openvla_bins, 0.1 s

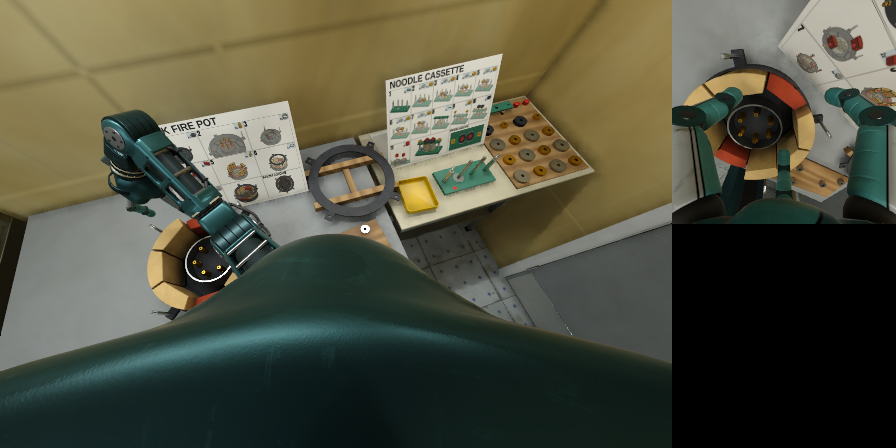R -427 -57 629, -3 32 95, 88 -44 17, 108, tips 0 -62 153, 53 30 153, -56 32 153. Base. Camera 752, 0 -41 -91

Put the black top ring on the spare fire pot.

144 117 131 134 128 134 223 128 128 128 128 128 128 129 128 128 128 128 128
